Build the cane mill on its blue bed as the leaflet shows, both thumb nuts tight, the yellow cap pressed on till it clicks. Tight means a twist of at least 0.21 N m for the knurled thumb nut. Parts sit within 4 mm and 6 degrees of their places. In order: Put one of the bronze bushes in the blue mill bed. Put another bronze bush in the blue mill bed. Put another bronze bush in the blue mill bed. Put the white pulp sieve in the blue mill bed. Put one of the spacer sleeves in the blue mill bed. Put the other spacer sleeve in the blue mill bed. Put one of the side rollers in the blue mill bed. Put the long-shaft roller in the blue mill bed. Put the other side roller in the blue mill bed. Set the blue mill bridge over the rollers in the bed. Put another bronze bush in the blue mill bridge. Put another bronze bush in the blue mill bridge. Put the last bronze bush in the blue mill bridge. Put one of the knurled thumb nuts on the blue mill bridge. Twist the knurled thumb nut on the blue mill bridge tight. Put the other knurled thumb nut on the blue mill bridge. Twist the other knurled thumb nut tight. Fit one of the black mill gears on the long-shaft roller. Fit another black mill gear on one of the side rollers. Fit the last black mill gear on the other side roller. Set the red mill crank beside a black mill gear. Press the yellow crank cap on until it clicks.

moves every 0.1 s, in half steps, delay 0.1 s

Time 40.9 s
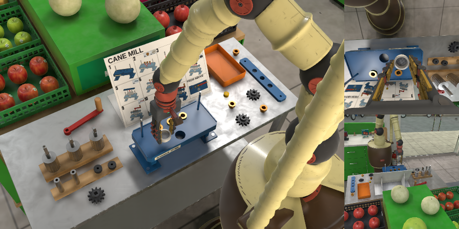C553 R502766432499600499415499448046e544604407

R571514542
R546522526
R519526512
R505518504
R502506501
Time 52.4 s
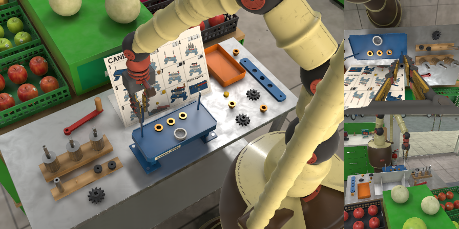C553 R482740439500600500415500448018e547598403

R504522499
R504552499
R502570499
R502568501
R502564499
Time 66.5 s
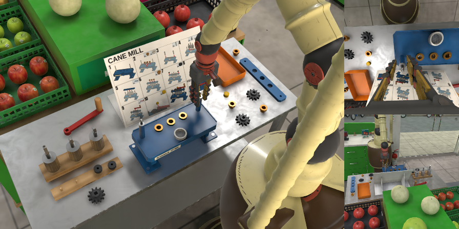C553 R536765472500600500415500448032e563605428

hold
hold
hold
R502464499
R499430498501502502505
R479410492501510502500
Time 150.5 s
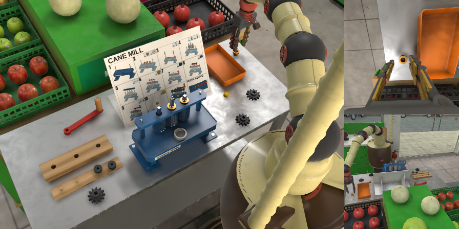C553 R590792577500600499415500448047e592671485

hold
R499496496
hold
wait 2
R499496496
R497504495
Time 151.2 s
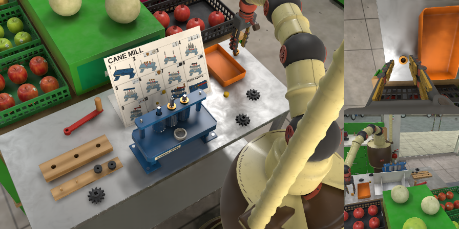C553 R590792577500600500415500448047e592672485

R495516496
R494524498
R497526497
R499518498
hold
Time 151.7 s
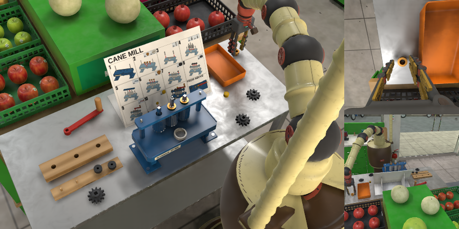C553 R589798578500600500415500448047e591676486

hold
R499494496500500500460
R500496494500500500460
R499496496500500500460
hold
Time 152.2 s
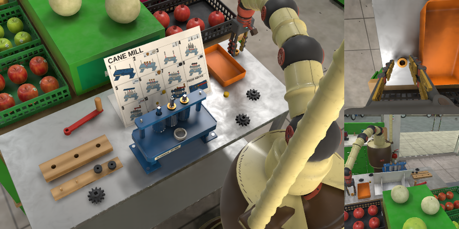C553 R589799577500600500415500448045e591677486

R499496498502500501460
R501496496502500501465
hold
hold
hold
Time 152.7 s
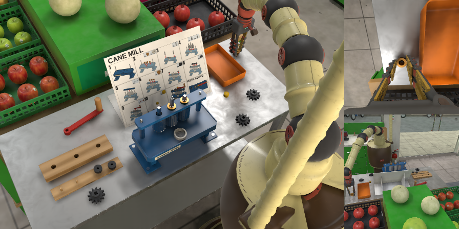C553 R589799577500600500415500448030e591677486

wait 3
R495494494
hold
R497494495
hold
hold
R498462493
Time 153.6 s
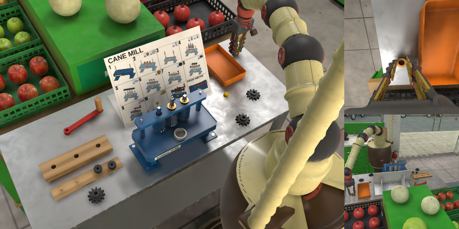C553 R588799577500600500415500448030e591676485

R495430488
R482404476
R469406455
R459412442
R452422431
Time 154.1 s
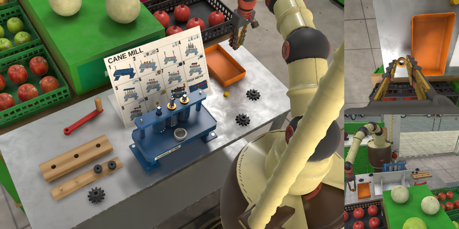C553 R586785573500600501415500448030e589658481

R448428428
R448428428
R449428426
R449428426
R449430426
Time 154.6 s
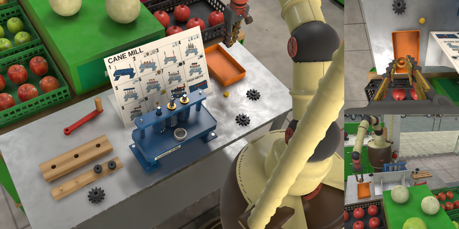C553 R572764554500600501415501448030e583633468

R446434423
R442440420
R442450416
R438458413
R438464413
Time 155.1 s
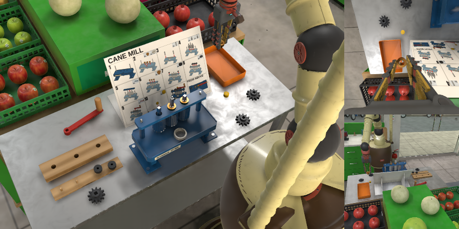C553 R558748533500600501415501448030e577614451

R437466410
R437468410
R437470410
R437472410
R439472411
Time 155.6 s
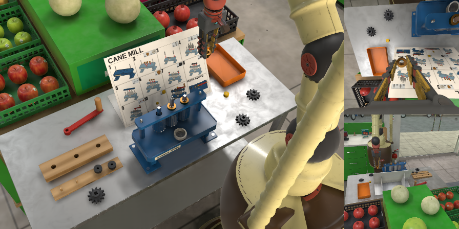C553 R541740510500600501415501448030e571603434

R439470411
R438470413
R438472413
R439474411
R437476410
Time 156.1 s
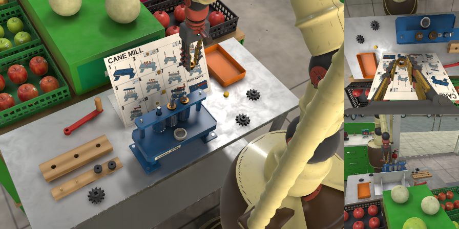C553 R524733486500600501415501448030e567595418

R438480408
R440486409
R439494411
R440500413
R450510424
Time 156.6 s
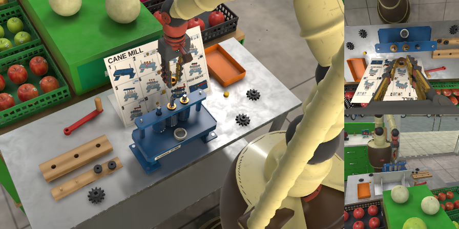C553 R507729462500600501415501448030e564592406

R460518440
R476526462
R489528482
R496530493
R499528496
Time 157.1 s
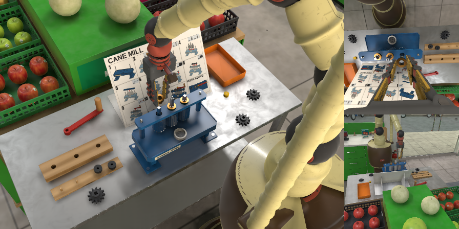C553 R498735449500600501415501448030e558594403

R501516496
R502504499
hold
hold
hold
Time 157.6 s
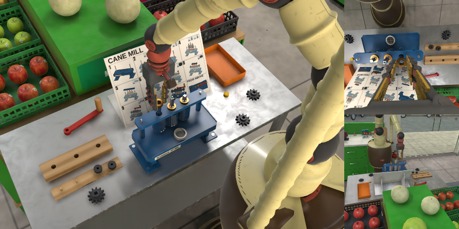C553 R497740448500600500415500448030e556595405

hold
hold
hold
R506498502
hold
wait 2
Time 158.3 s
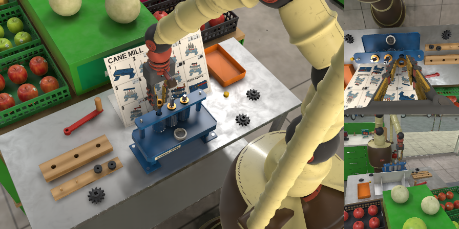C553 R497740448500600500415500448030e556596405

hold
R502498499
R502502499
R504504499
R504506499
R502506499
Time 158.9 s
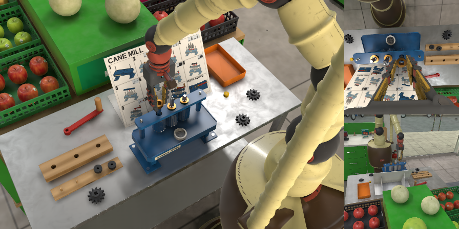C553 R497741448500600500415500448030e555596405

R502508499
R502508501
R504506501
R504506499
R502506499
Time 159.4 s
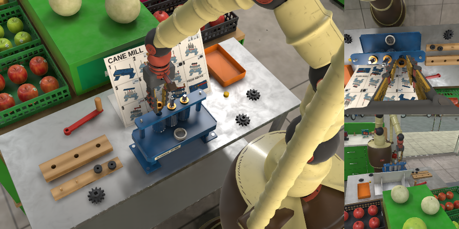C553 R497744449500600500415500448030e554597406

R502508499
R502508499
R502508499
R502506499
R504506499
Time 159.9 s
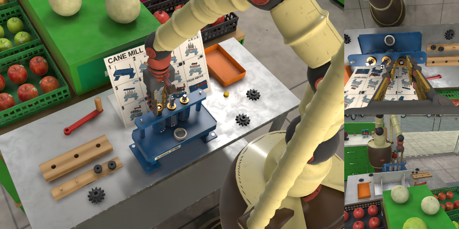C553 R497747448500600500415500448030e552599407

R504506499
R502506499
R502506499
R502508499
R502508499
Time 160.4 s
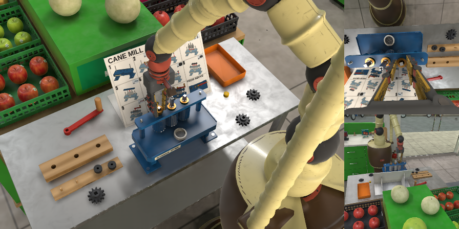C553 R497750448500600500415500448030e551600408

R502508499
R504508499
R504508499
R502506499500500500514
hold
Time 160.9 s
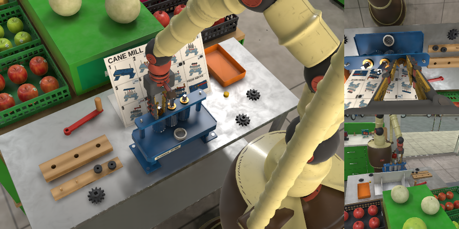C553 R497753448500600500415500448030e550601409

hold
hold
hold
hold
hold
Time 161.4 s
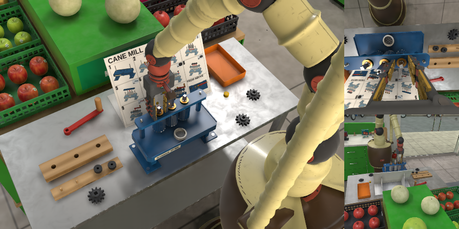C553 R497753448500600500415500448044e549602410

hold
hold
hold
R504466501
R502432499
R493408494
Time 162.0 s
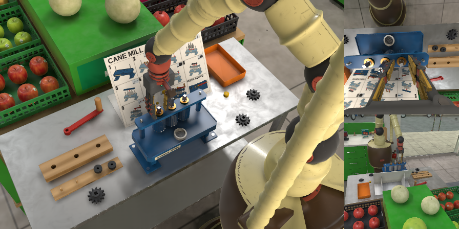C553 R497751448500600500415500448044e550601409

R484406485498494499500
R463426476498470499500
R445454467500446500500
R430480456500434500500
R423498450498432499500
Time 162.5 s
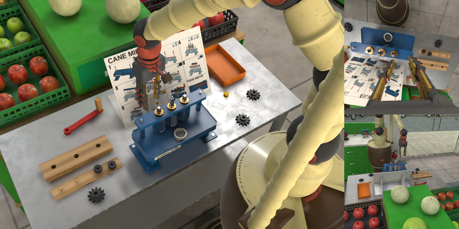C553 R490732443500600500427500431044e556593401

R428522449498436499500
R435542453499442502500
R443562460499450502500
R450576464499456502503
R453584467499458502500
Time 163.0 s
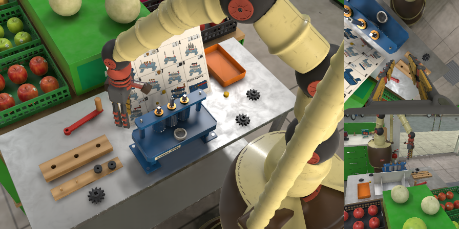C553 R470740431501600500476501403044e541601400

R455586468499458504500
R457586468499460504500
R461590472499462502500
R471594479499470502500
R482598484499482504500
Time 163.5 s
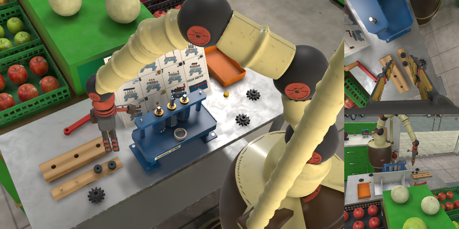C553 R456767422501600500517500401047e523616400

R492594491
R501586498
R504566499501500502500
R504546501
R504522501
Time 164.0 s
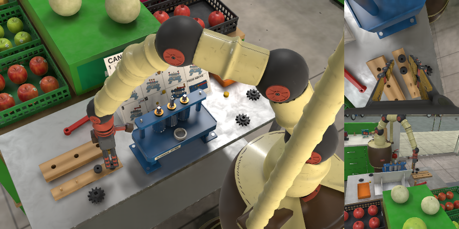C553 R454788420501600500523499403047e511633402

R504506499
hold
hold
R502498501
hold
